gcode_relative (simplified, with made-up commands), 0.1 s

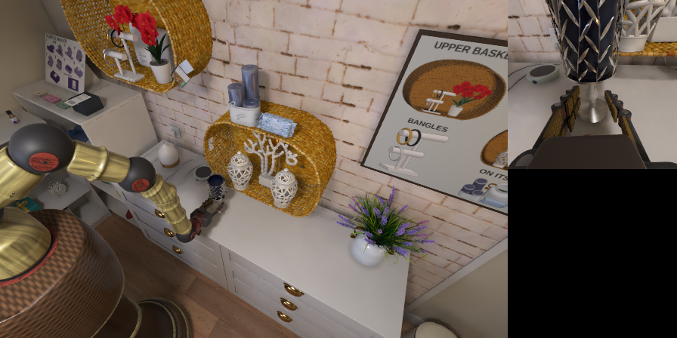R 667 -178 76, 92 10 -37, 11 -99 0, 52. Base. Camera 65 -723 1113, 63 33 -70, 47 -88 0

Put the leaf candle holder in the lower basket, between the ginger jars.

G91 G1 X6.9 Y0.6 Z-2.7
